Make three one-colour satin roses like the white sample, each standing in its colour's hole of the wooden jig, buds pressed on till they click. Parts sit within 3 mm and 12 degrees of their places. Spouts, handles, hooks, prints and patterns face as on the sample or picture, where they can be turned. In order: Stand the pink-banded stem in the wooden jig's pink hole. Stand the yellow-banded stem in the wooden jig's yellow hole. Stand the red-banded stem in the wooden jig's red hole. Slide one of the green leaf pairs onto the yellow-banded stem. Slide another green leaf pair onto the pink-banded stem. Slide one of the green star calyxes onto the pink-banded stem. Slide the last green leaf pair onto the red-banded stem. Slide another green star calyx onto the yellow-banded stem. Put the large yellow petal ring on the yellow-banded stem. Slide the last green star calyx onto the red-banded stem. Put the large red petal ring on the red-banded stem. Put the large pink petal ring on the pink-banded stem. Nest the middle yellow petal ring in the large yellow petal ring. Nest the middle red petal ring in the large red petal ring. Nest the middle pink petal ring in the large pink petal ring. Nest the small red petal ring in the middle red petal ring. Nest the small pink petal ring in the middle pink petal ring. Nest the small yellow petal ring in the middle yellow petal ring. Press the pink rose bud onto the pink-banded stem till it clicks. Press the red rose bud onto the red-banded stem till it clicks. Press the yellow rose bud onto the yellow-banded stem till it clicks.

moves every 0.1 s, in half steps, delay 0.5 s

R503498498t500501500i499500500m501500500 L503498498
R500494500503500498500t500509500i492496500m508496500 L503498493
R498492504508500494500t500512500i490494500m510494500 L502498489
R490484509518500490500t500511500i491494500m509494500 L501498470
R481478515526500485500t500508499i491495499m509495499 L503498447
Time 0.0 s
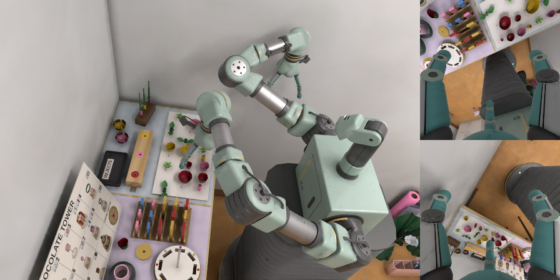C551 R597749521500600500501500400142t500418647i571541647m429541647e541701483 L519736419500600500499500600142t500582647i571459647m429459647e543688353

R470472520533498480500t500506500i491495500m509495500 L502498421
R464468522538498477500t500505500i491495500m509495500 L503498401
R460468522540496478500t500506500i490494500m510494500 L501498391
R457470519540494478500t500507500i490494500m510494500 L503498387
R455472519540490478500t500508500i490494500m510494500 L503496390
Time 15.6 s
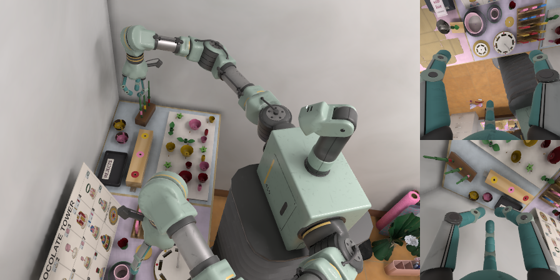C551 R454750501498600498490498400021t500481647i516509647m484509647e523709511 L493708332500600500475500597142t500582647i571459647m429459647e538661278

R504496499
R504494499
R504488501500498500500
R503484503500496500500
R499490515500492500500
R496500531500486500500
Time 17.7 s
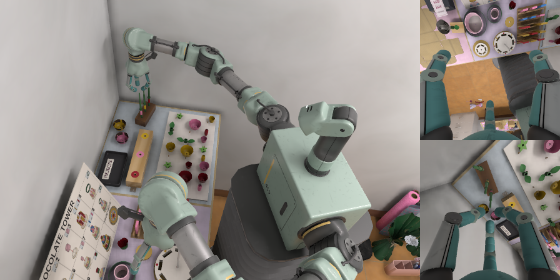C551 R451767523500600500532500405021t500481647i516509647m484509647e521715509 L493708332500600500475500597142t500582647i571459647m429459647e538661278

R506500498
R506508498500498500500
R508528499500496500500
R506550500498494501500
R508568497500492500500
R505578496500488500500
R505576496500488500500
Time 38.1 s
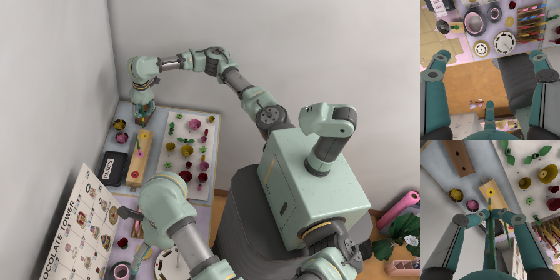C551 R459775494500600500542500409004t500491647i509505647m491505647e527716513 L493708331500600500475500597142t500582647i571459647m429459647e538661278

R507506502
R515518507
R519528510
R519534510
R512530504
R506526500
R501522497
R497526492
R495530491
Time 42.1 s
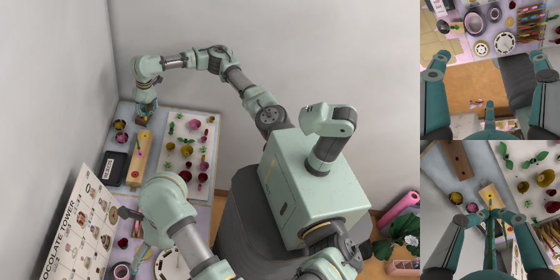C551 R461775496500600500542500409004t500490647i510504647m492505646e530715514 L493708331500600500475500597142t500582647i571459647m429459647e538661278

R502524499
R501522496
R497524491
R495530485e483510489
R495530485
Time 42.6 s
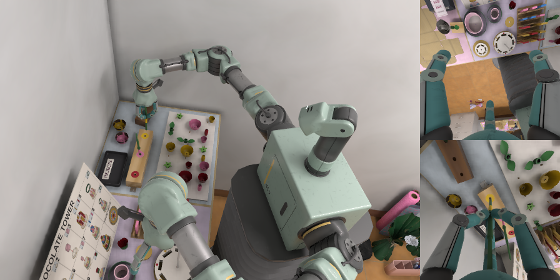C551 R462782497500600500542500409004t500490647i510504647m492505646e530717514 L493708331500600500475500597142t500582647i571459647m429459647e538661278

R496524489
R500516494
R503510497
hold
hold
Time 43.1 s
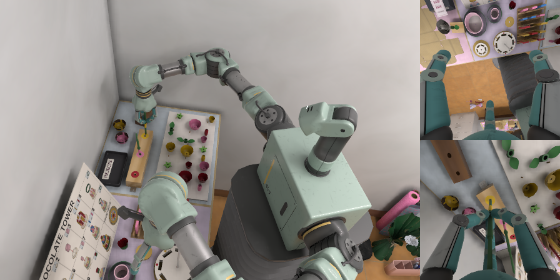C551 R461788496500600500542500409004t500490647i510504647m492505646e529718513 L493708331500600500475500597142t500582647i571459647m429459647e538661278

hold
R502498499
R502502499
R502508499
R504514499
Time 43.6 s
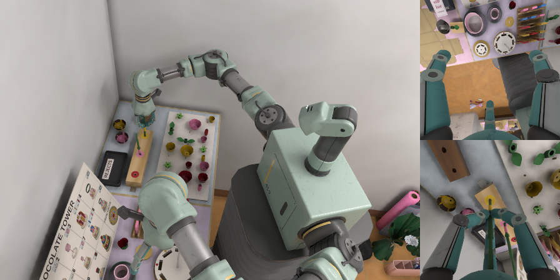C551 R460791495500600500542500409004t500490647i510504647m492505646e528719513 L493708331500600500475500597142t500582647i571459647m429459647e538661278

R504516499
R503516497
R501510497
R501506497
hold
hold
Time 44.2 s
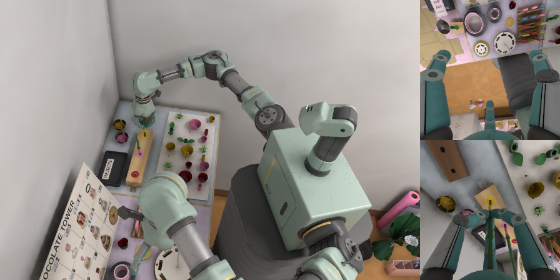C551 R460794495500600500542500409004t500490647i510504647m492505646e527720512 L493708331500600500475500597142t500582647i571459647m429459647e538661278

hold
Rt500503499i496499498m503498498
Rt500501499i499500499m501499499
Rt500499500i501500500m499500500
Rt500498500i502501500m498501500
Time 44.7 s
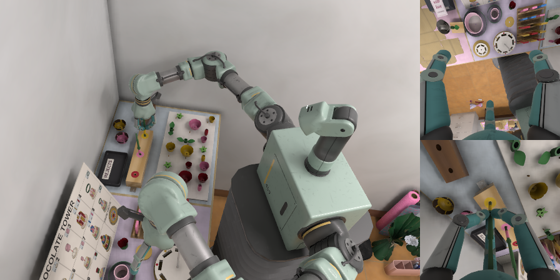C551 R460796495500600500542500409004t500490647i510504647m492505646e527721512 L493708331500600500475500597142t500582647i571459647m429459647e538661278

Rt500496500i503501500m497502500
Rt500495500i504502500m496502500
Rt500493500i505503500m495503500
hold
Rt500497499i502502500m497502500
hold
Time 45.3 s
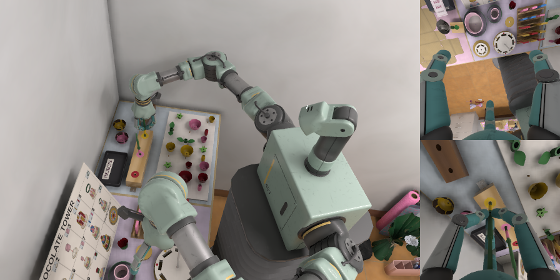C551 R460796495500600500542500409007t500489647i511505647m490506646e527721512 L493708331500600500475500597142t500582647i571459647m429459647e538661278

Ri500501500
R504494499
R504488499
R504476499
R501462497
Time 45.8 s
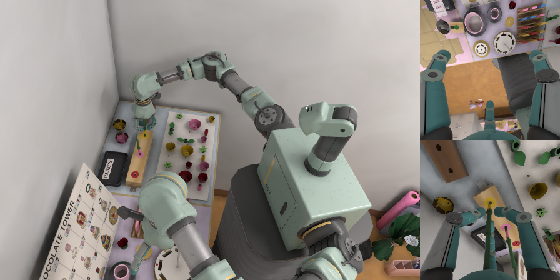C551 R460796495500600500542500409020t500481647i516508647m485509646e527721512 L493708331500600500475500597142t500582647i571459647m429459647e538661278

R501444497
R502430499
R504422501
R504418499
R503422497
R502430499
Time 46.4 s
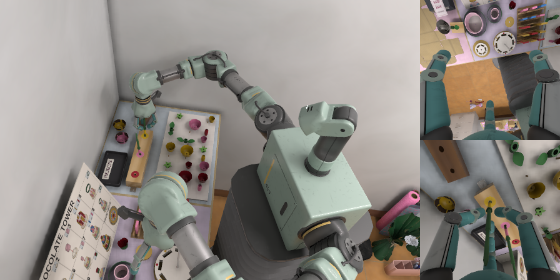C551 R460793495500600500542500409021t500481646i516509647m484509646e528720512 L493708331500600500475500597142t500582647i571459647m429459647e538661278

R502442506500506500500
R503450514500516500500
R502460529500528500500
R502468542500536500500
R501478551500542500500
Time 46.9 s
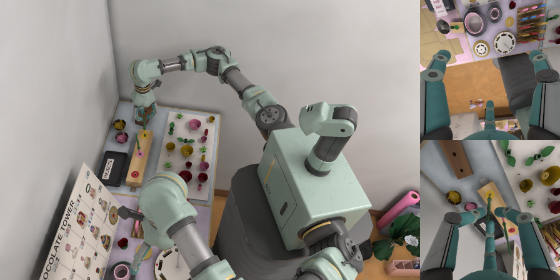C551 R460777495500600500542500409021t500481646i516509647m484509646e529715514 L493708331500600500475500597142t500582647i571459647m429459647e538661278

R501484551500544500500
R501490551500546500500
R501492549500546500500
R502494546500548500500
R501494544501548502500
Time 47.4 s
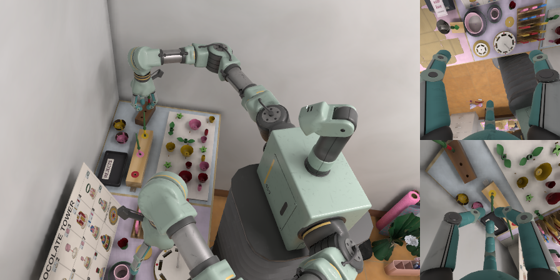C551 R460767499500600500529500404021t500481646i516509647m484509646e529713514 L493708331500600500475500597142t500582647i571459647m429459647e538661278

R502494542503548501500
R502494542502546499500
R502494542500546500500
R501494542500546500500
R501494542501548502500
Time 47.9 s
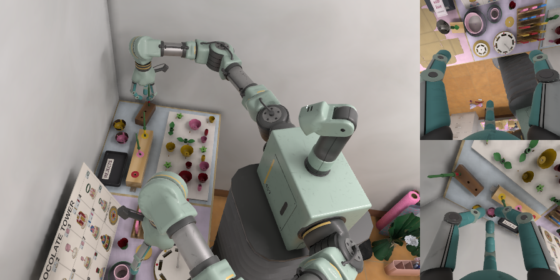C551 R459765511500600499495499400021t500481646i516509647m484509646e530712515 L493708331500600500475500597142t500582647i571459647m429459647e538661278

R501496542500548500500
R501496544500546500500
R502496546500546500500
R501496551503546501500
R501496555503548501500
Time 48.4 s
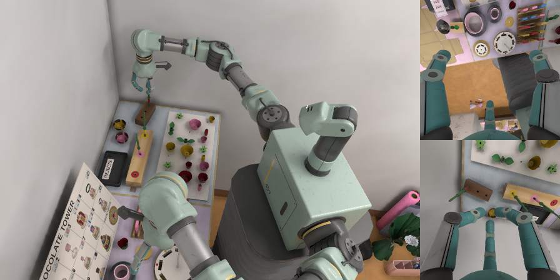C551 R459765520500600500460500408021t500481646i516509647m484509646e530711515 L493708331500600500475500597142t500582647i571459647m429459647e538661278

R502498557500544500500
R501500555500536500500
R502506542500524500500
R502510529
R503508514503506501500
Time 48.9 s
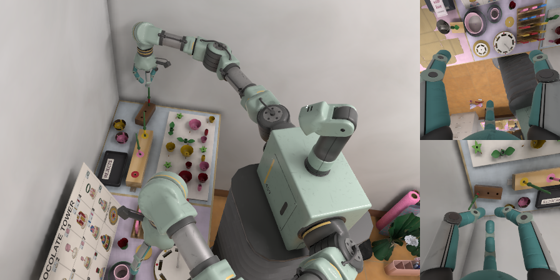C551 R459765532500600500428500431021t500481646i516509647m484509646e527712513 L493708331500600500475500597142t500582647i571459647m429459647e538661278

R504504505
hold
hold
hold
hold
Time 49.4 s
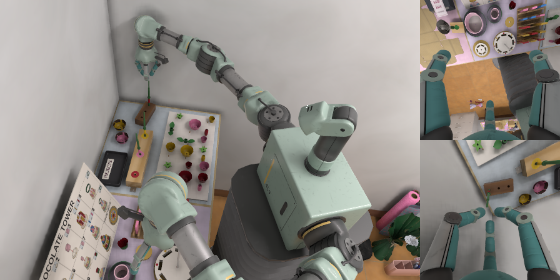C551 R458766542500600499415500448021t500481646i516509647m484509646e521712509 L493709331500600500475500597142t500582647i571459647m429459647e538661278

hold
hold
R504496494
hold
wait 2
R508500497
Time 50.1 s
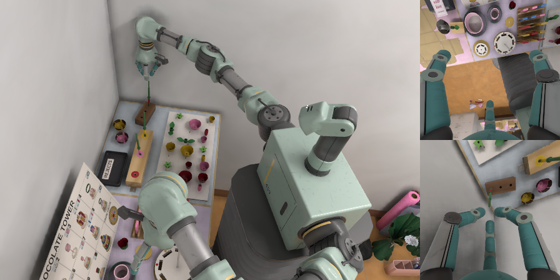C551 R458767543500600500414500449021t500481646i516509647m484509646e521712509 L493708331500600500475500597142t500582647i571459647m429459647e538661278

R509508497
R511528496
R511548496
R509568497
R506578498
R503578497
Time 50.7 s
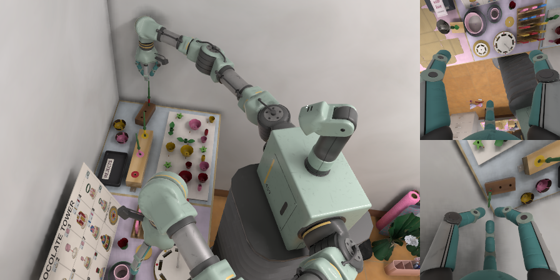C551 R458767543500600500414500449021t500481646i516509647m484509646e522712510 L493708331500600500475500597142t500582647i571459647m429459647e538661278

R501570496
R501552496
R503536497t500503500i497499500m502499500
R503520497t500502499i496498498m503498498
R503510497t500502500i498499500m502499500
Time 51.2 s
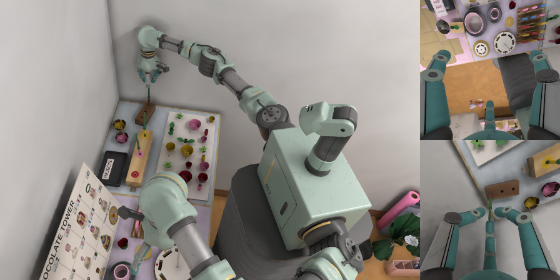C551 R460779542500600500414500449021t500481646i516509647m484509646e523716510 L493708331500600500475500597142t500582647i571459647m429459647e538661278

R503504497t500502499i497498498m503498499
Ri497498499m503498499
Rt500501500i499499500m500499500
Rt500501499i498499499m501499499
Rt500502501i498499501m502499501
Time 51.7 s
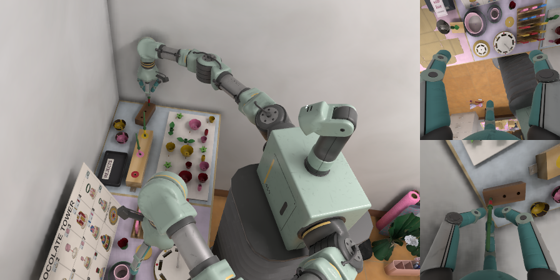C551 R459791542500600500414500449017t500483646i514508646m486509646e521722508 L493709331501600500475500597142t500582647i571459647m429459647e538661278

Rt500503501i498499501
hold
Rt500504501i497498501m503498501
Rt500505500i496498500m503498500
Rt500505500i496498500m504498500
Rt500502498i497498498m503498498
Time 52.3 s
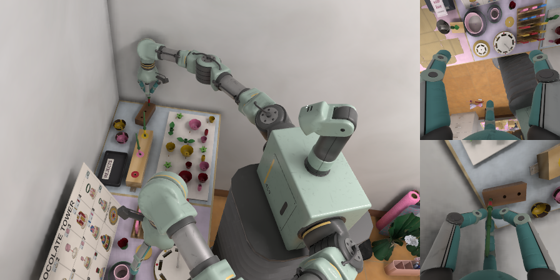C551 R459792542500600500414500449010t500486646i510506646m489506646e521722508 L493708331500600500475500597142t500582647i571459647m429459647e538661278

Rt500503498i495497497m505497497
hold
Ri496498497
Rm504498498
hold
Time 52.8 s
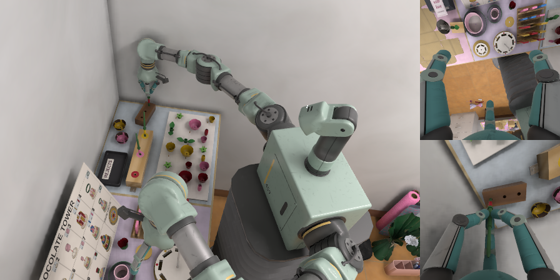C551 R459792542500600500414500449005t500490647i509505648m491505647e521722508 L493708331500600500475500597142t500582647i571459647m429459647e538661278

hold
R506492498
R506488498
R506478498
R503468497
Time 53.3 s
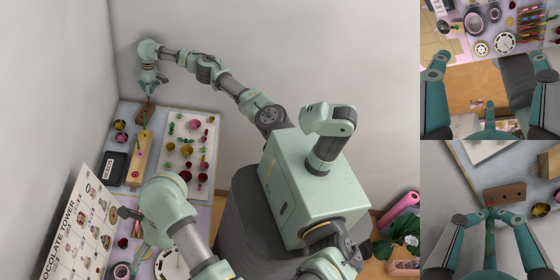C551 R459792542500600500414500449004t500489647i508505646m491505647e521722508 L493708331500600500475500597142t500582647i571459647m429459647e538661278

R503458497
R505452496
R502448489
R496450476
R484456450e492482501
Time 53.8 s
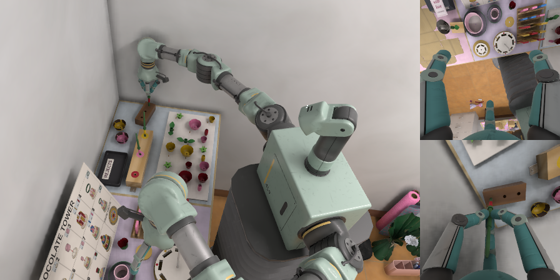C551 R459790542500600500414500449004t500490647i509505646m491505647e521722508 L493708331500600500475500597142t500582647i571459647m429459647e538661278

R471466426
R459476400
R454484385
R451490377
R451490377
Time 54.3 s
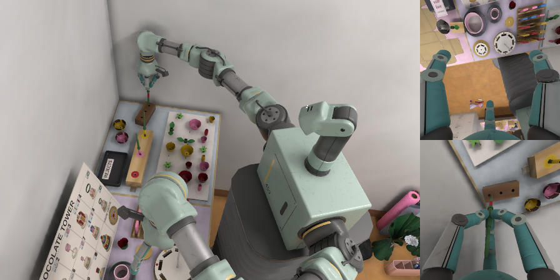C551 R458780539500600500414500449004t500490647i509505646m491505647e524717510 L493708331500600500475500597142t500582647i571459647m429459647e538661278

R457490375
R464490373
R478488370
R492484367
R512482368
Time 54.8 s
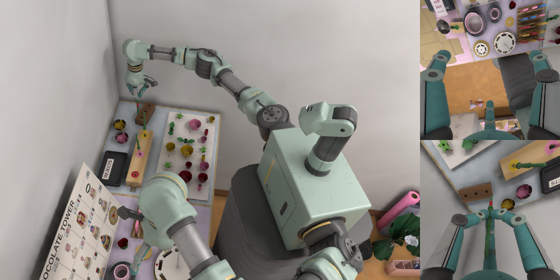C551 R449777518500600501414500449004t500490647i509505646m491505647e520716509 L493709331501600500475500597142t500582647i571459647m429459647e538661278

R524482368
R538480371497500499500
R545480373
R548482376
R547484378
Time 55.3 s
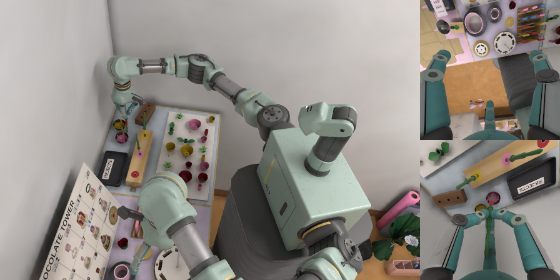C551 R442775490500600501414500449004t500490647i509505646m491505647e513718503 L493709331501600500475500597142t500582647i571459647m429459647e538661278

R543492391
R538500405t500503498i497498499
R528514432
R518522457
R510520481
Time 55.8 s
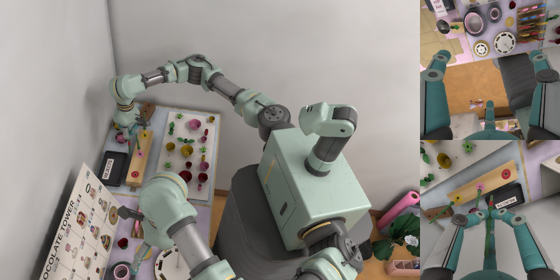C551 R450772462500600500414500449004t500490647i509505646m491505647e510717501 L493708331500600500475500597142t500582647i571459647m429459647e538661278

R506512494
hold
hold
hold
hold
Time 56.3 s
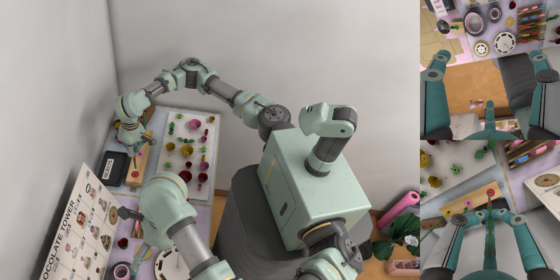C551 R457774445500600500414500449004t500490646i509505647m491505647e506718496 L493709331500600500475500597142t500582647i571459647m429459647e538661278

hold
hold
hold
hold
R502498499
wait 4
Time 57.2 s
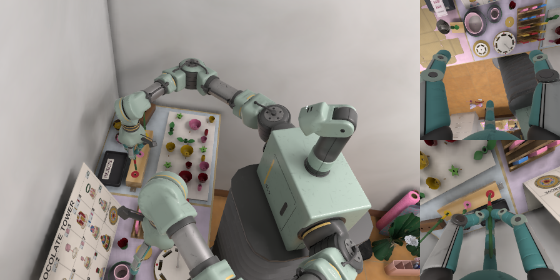C551 R457775445500600500414500449004t500490646i509505647m491505647e506719496 L493708331500600500475500597142t500582647i571459647m429459647e538661278

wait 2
R502498499i496498498m504497497
R502502499
R497512499
R497520497
R497524497
R497522499501500502500
R499516498
R502510499
hold
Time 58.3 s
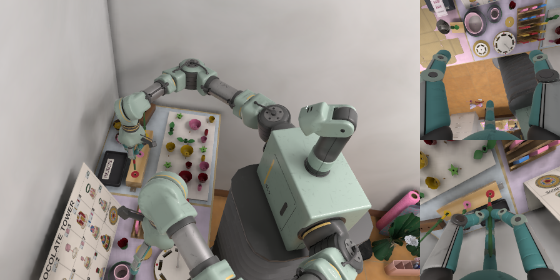C551 R456776445500600500414500449004t500490646i509505647m491505646e506719496 L493708331500600500475500597142t500582647i571459647m429459647e538661278

hold
hold
R503496497
hold
R505498496
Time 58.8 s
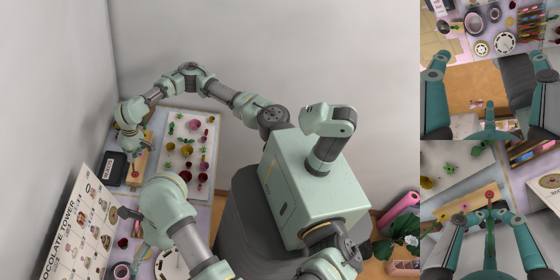C551 R455781445500600500414500449004t500490646i509505647m491505646e506722495 L493708331500600500475500597142t500582647i571459647m429459647e538661278

R507500495
R509502497
R509500497
R508500497i495498497m503497498
hold
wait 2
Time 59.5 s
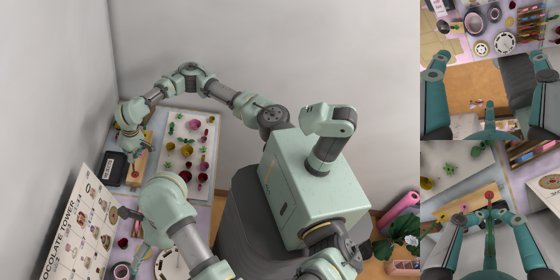C551 R456782445500600500414500449004t500490646i509505647m491505646e506722495 L493708331500600500475500597142t500582647i571459647m429459647e538661278

R503498497
R504502499
R504508499
R504514499
R502522499
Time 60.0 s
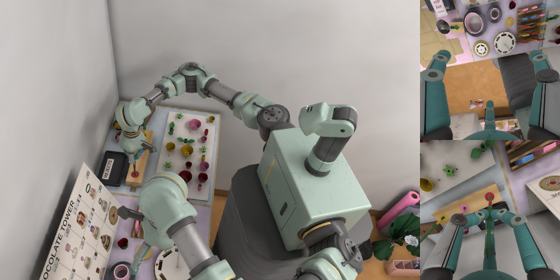C551 R457782444500600500414500449004t500489646i508505646m491505646e506722495 L493708331500600500475500597142t500582647i571459647m429459647e538661278

R501532502
R501536502
R501534502i497497499m504499498
R502524499
R503520501
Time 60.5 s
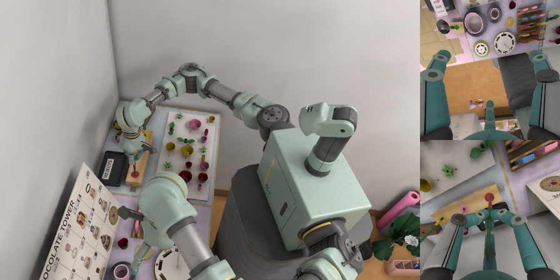C551 R457785444500600500414499449004t500490646i508505646m491504646e506723495 L493708331500600500475500597142t500582647i571459647m429459647e538661278

hold
hold
hold
hold
R505518502
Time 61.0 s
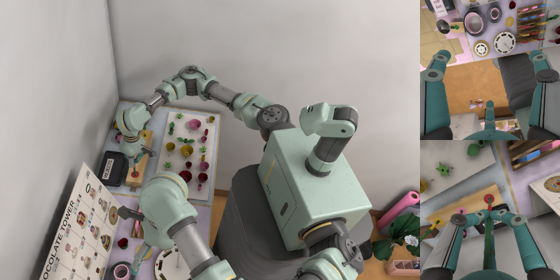C551 R456789444499600499414499449004t500489646i507505645m490504646e506726495 L494708331500600500475500597142t500582647i571459647m429459647e538661278

hold
R507516502
R505512502
R505506502
R505500502
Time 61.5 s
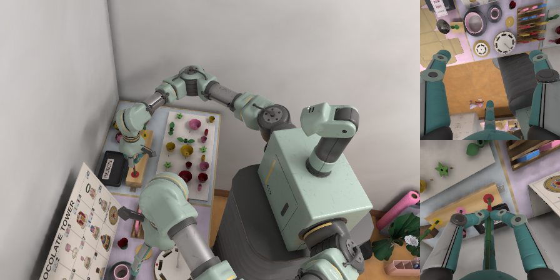C551 R456789444499600499414499449004t500489646i507505645m490504646e506726495 L493709331500600500475500597142t500582647i571459647m429459647e538661278

R505496502
R505494502
R504494501
hold
hold
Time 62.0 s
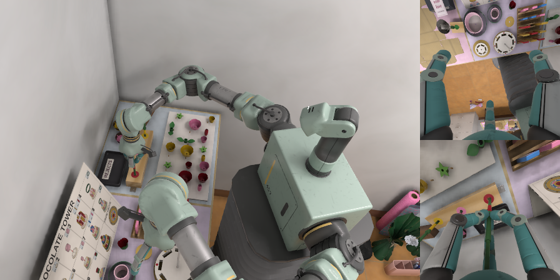C551 R456789444499600500414499449004t500489646i507505645m490504646e506726495 L493709331500600500475500597142t500582647i571459647m429459647e538661278

Ri496498498
hold
hold
hold
hold
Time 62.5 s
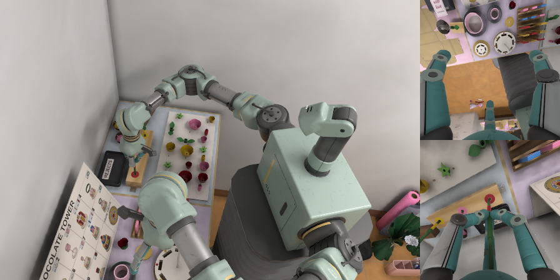C551 R456788445500600500414500449004t500489646i508505646m490505646e506725495 L493708331500600500475500597142t500582647i571459647m429459647e538661278

hold
Ri496497497m504498499
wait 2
R503498497
R502498495
R502500495
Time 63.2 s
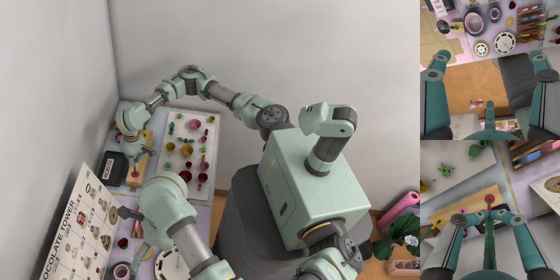C551 R456788445500600500414500449004t500489646i507505646m490505646e506725495 L493708331500600500475500597142t500582647i571459647m429459647e538661278

R502500495
R503502497
R504504499
hold
hold
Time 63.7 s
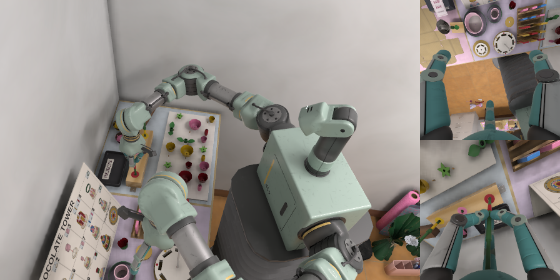C551 R456788445500600500414500449004t500489646i507505646m490505647e506725495 L493708331500600500475500597142t500582647i571459647m429459647e538661278

R502500499t500503499i496498498m504497497
R502498499t500505498i492496496m508495496
Rt500509496i488493493m512492493
Rt500510495i487492492m514492492
R503498501
R501498504
